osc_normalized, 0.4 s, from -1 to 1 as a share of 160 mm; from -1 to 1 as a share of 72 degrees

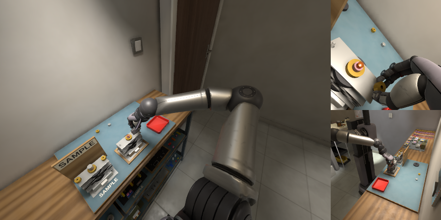R 477 -210 127, 0 0 -100, 99 17 0, 13, tips 12 27 104, 20 52 105, 5 52 105, -9 36 48. Base. Camera 111 -60 582, 54 -51 -67, -69 -73 0

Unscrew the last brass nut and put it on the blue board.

[0.141, -0.186, 0.094, -0.006, -0.002, -0.073, 1.00, 0.002, 0.018, -0.007, -0.002, -0.007, 0.000, 0.001, -0.006, -0.005, 0.000, 0.000, -0.007, 0.000, 0.000, 0.000]
